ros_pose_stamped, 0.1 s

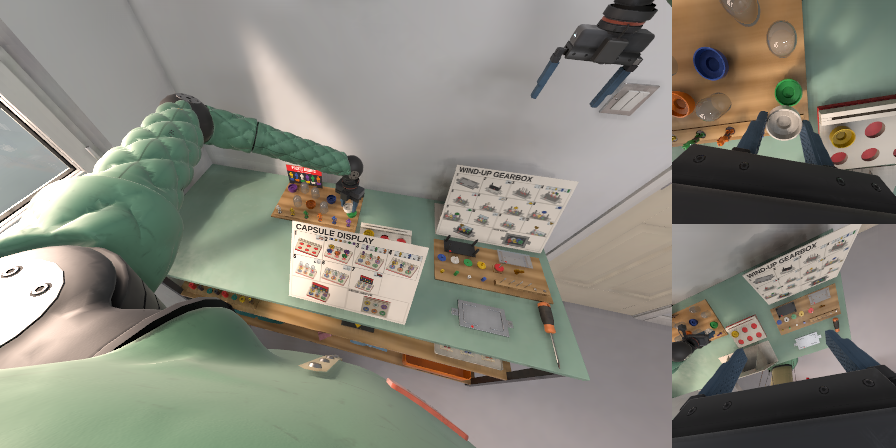R 851 -253 594, 0 0 -100, 0 -100 0, 110. L 775 230 93, 0 0 -100, -23 -97 0, 46. Base. Head 22 52. Camera 137 28 838, 56 23 -79, 37 -93 0
right_pose: {position: {x: 0.8508, y: -0.2532, z: 0.5942}, orientation: {x: 1.000, y: 0.000, z: -0.001, w: 0.001}}
right_gripper: {position: 0.1100}
left_pose: {position: {x: 0.7753, y: 0.2298, z: 0.0933}, orientation: {x: -0.993, y: 0.116, z: -0.001, w: 0.001}}
left_gripper: {position: 0.0456}
base: {forward: 0.0000, left: 0.0000, turn_left: 0.000}
head: {pan: 0.384, tilt: 0.906}

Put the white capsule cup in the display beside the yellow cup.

right_pose: {position: {x: 0.8510, y: -0.2535, z: 0.5942}, orientation: {x: 1.000, y: 0.000, z: 0.000, w: 0.000}}
left_pose: {position: {x: 0.7624, y: 0.1818, z: 0.0998}, orientation: {x: -0.998, y: 0.068, z: -0.001, w: 0.001}}
left_gripper: {position: 0.0357}
base: {forward: 0.0000, left: 0.0001, turn_left: 0.000}
